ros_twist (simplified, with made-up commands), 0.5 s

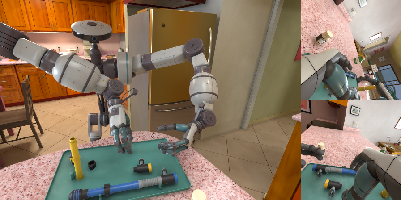R 621 179 150, 18 28 -94, 96 -24 12, 78, tips 21 9 153, 30 107 155, 6 107 155. L 648 324 182, -14 -99 0, -94 14 30, 64, tips 21 -16 153, 30 -100 155, 6 -101 154. Camera 1204 165 585, -91 17 -38, 17 98 2

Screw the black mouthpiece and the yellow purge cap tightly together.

right_twist: {linear: {x: 0.018, y: 0.052, z: -0.124}, angular: {x: 0.23, y: -0.09, z: 0.01}}
right_gripper: {position: 0.078}
right_thumb: {thumb_x: 0.000, thumb_y: 0.000, thumb_z: 0.000}
right_index: {index_x: 0.000, index_y: 0.000, index_z: 0.000}
right_middle: {middle_x: 0.000, middle_y: 0.000, middle_z: 0.000}
left_twist: {linear: {x: 0.002, y: 0.011, z: 0.001}, angular: {x: -0.01, y: 0.01, z: 0.03}}
left_gripper: {position: 0.064}
left_thumb: {thumb_x: 0.000, thumb_y: 0.000, thumb_z: 0.000}
left_index: {index_x: 0.000, index_y: 0.000, index_z: 0.000}
left_middle: {middle_x: 0.000, middle_y: 0.000, middle_z: 0.000}
